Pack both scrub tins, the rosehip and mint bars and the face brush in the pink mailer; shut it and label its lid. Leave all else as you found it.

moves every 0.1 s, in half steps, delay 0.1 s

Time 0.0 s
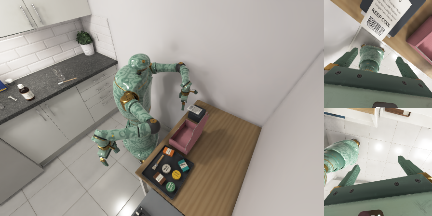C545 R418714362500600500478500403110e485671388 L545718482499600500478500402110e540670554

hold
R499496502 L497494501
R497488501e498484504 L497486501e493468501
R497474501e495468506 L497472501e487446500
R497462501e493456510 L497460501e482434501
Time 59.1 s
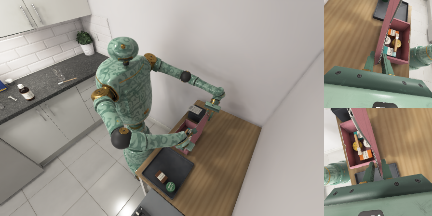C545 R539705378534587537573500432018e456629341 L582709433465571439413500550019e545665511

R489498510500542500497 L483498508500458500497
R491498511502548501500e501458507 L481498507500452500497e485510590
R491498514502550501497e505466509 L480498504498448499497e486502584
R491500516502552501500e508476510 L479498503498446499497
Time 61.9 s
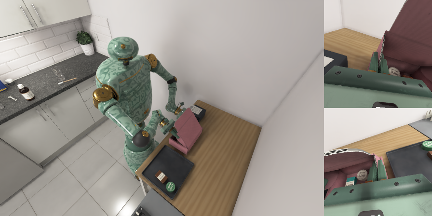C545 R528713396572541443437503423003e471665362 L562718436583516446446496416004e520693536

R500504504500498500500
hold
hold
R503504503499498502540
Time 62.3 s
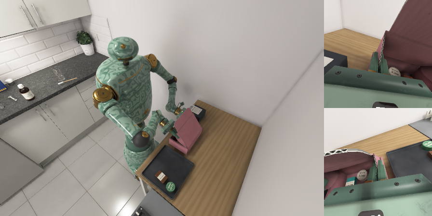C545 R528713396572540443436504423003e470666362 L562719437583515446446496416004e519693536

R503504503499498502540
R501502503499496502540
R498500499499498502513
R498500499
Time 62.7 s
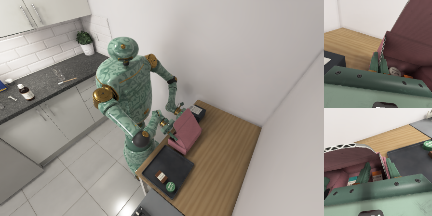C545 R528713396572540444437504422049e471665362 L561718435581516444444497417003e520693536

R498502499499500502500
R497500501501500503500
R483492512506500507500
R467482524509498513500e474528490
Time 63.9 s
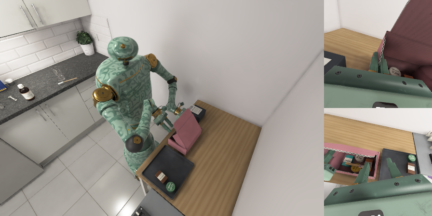C545 R512692400567562459477464409049e464659352 L561719435581516444444497417003e520693536

R483442494471460535500e516386479
R493444501471462535500e518392490
R518454519471462535500e526430514
R546466539472462533500e541466536
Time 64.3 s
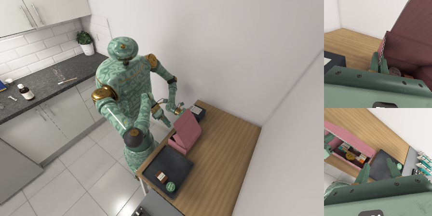C545 R511681401561570463514444418049e468640350 L561719435581516444444497417003e520693536

R569476556474464532500e554488554
R581482564475464530500e559504569
R586486566475464530500e558510575
R584488561474464528500e552514579
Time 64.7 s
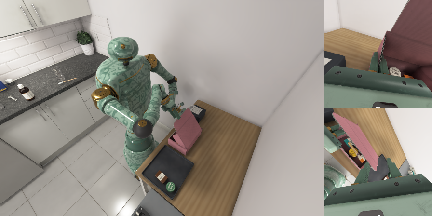C545 R528677414554576464547438437049e479639364 L561719435581516444444497417003e520693536

R574504545479472521500e536530565
R561522526486480516500
R540534505492488507500
R523536493
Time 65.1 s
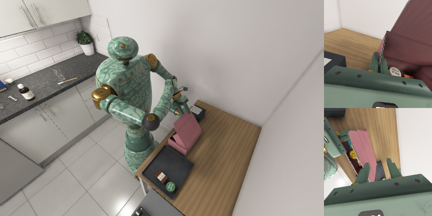C545 R540681420549579463564439453049e485646374 L561719436581516444444497417003e520693536

R505526494
R493516501
R488512508
R490512508
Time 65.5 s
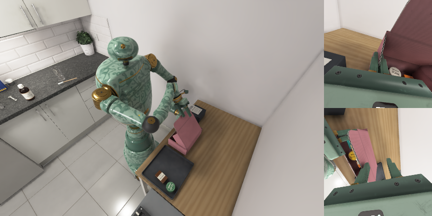C545 R540685420550579463563438453049e484649374 L561719436581516444444497417003e520693536

R490512508
R490516508
R490520508502500501500
R490524508503500503500
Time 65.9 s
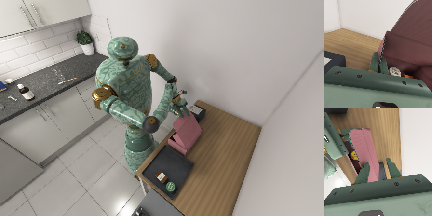C545 R538688421550579464563438453048e484651375 L561719436582515444444497417003e520693536

R493528506504500506500
R495532502507500508500
R498534499508502510500e491532500
R502534496508502510500
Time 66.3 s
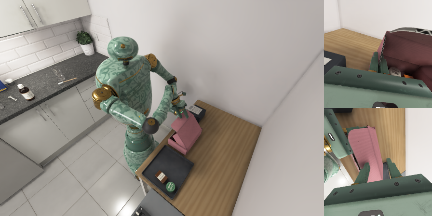C545 R537693423545583467567444451049e483655375 L561719436582515444444497417003e520693536

R504534495508500512500
R508534493509500513500
R509532491512500517500
R509530489514500517500
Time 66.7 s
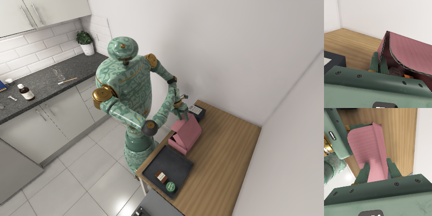C545 R538699422536590474572456447049e481659375 L562719436582515444444497417003e520693536

R512532488512502517500
R516534485512502517500
R516534483511502518500
R519536482511502518500
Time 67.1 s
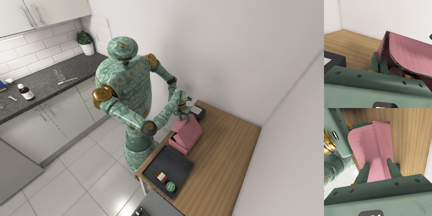C545 R539701422521597486579475443050e481659375 L562719436582513445444498417003e520693536

R520538481510504516500
R520538481508504510500
R518536480500504500500
R517532482493504490500
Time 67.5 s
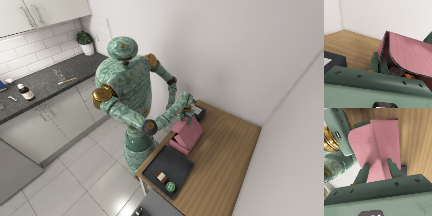C545 R540703421508600495581491442052e482659377 L563720436583513446446499416003e519694535

R515530483490504489507
hold
R515530483492504490500
hold
hold
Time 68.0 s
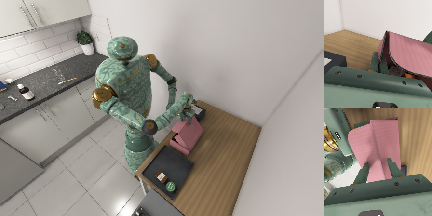C545 R540703421509599494581489442052e482659377 L563720436583513446446499416003e519694535

hold
R509518486489504486500
R503504488488504483500
R497490492488502483500
R493482497489500486500
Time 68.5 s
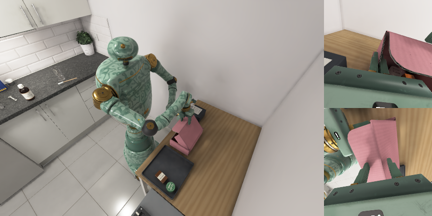C545 R540701421514599490580483442050e482658375 L563719436583514446446498416003e519694535

R490476502491500487500e501490494
R489472506493500490500e502488496
R492482503496500494500
hold
